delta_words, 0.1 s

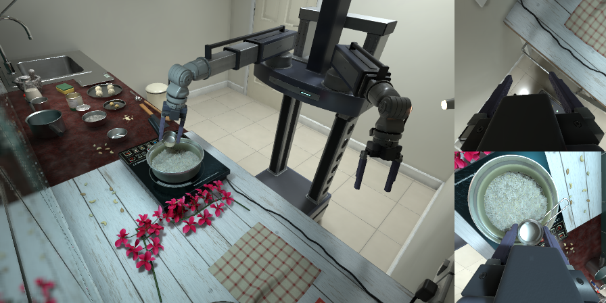R -189 533 758, -22 97 -10, -96 -24 -17, 52. L 467 527 538, -3 94 -33, -100 0 8, 80. Camera 1527, 3 61 79, 100 -4 0

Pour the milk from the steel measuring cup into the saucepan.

R left 6 up 3 away 9 tipnear 11 cw 4 tipright 7 close 9 L right 0
